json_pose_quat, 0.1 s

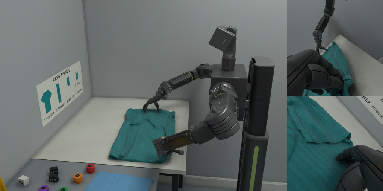R 520 -297 12, 2 0 -100, 98 18 2, 81, tips 13 -7 104, 17 89 104, 3 90 105, -11 90 102, -23 88 86. L 305 276 62, 6 -39 -92, -6 92 -39, 0, tips 13 -34 106, 19 -45 106, 4 -44 107, -11 -38 102, -23 -40 92. Base. Camera 105 1427 775, 25 -91 -34, -97 -25 -3
{"right": {"position": [0.520, -0.297, 0.012], "rotation": [0.007, 0.640, 0.769, 0.009], "gripper": 0.081, "thumb": [0.013, -0.007, 0.104], "index": [0.017, 0.089, 0.104], "middle": [0.003, 0.090, 0.105], "ring": [-0.011, 0.090, 0.102], "little": [-0.023, 0.088, 0.086]}, "left": {"position": [0.305, 0.276, 0.062], "rotation": [0.025, -0.037, 0.979, -0.200], "gripper": 0.000, "thumb": [0.013, -0.034, 0.106], "index": [0.019, -0.045, 0.106], "middle": [0.004, -0.044, 0.107], "ring": [-0.011, -0.038, 0.102], "little": [-0.023, -0.040, 0.092]}, "base": [0.000, 0.000, 0.000]}

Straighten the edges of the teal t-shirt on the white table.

{"right": {"position": [0.520, -0.297, 0.011], "rotation": [0.007, 0.640, 0.769, 0.008], "thumb": [0.013, -0.006, 0.104], "index": [0.017, 0.088, 0.104], "middle": [0.003, 0.089, 0.105]}, "left": {"position": [0.311, 0.277, 0.066], "rotation": [0.023, -0.037, 0.980, -0.196], "thumb": [0.017, -0.074, 0.083], "index": [0.015, -0.022, 0.095], "middle": [0.004, -0.030, 0.100], "ring": [-0.011, -0.039, 0.103]}}
